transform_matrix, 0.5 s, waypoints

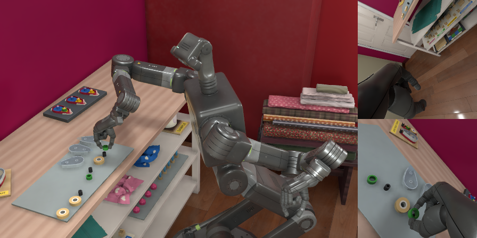R 452 -67 894, 0 0 -100, 97 -24 0, 9, tips 15 29 124, 16 62 125, 7 44 66, -10 41 60, -21 40 54. L -121 465 920, 11 39 -91, -97 26 0, 12, tips 15 -27 124, 16 -65 126, 7 -44 74, -10 -40 66, -21 -39 59. Base. Camera 401 1533 1941, -13 -85 -51, -99 16 -1
right matrix: 0.237 0.972 -0.001 0.452 0.972 -0.237 -0.003 -0.067 -0.003 0.000 -1.000 0.894; gripper: 0.009; thumb: 0.015 0.029 0.124; index: 0.016 0.062 0.125; middle: 0.007 0.044 0.066; ring: -0.010 0.041 0.060; little: -0.021 0.040 0.054
left matrix: -0.234 -0.966 0.105 -0.121 -0.883 0.257 0.394 0.465 -0.408 -0.001 -0.913 0.920; gripper: 0.012; thumb: 0.015 -0.027 0.124; index: 0.016 -0.065 0.126; middle: 0.007 -0.044 0.074; ring: -0.010 -0.040 0.066; little: -0.021 -0.039 0.059
base: 0.000 0.000 0.000

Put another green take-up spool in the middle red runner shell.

right matrix: 0.291 0.957 0.001 0.497 0.957 -0.291 -0.003 -0.254 -0.003 0.002 -1.000 0.896; gripper: 0.000; thumb: 0.016 0.034 0.123; index: 0.016 0.056 0.124; middle: 0.006 0.044 0.066; little: -0.021 0.040 0.055
left matrix: -0.235 -0.966 0.105 -0.121 -0.882 0.257 0.395 0.464 -0.408 0.000 -0.913 0.921; thumb: 0.015 -0.028 0.124; middle: 0.007 -0.044 0.073
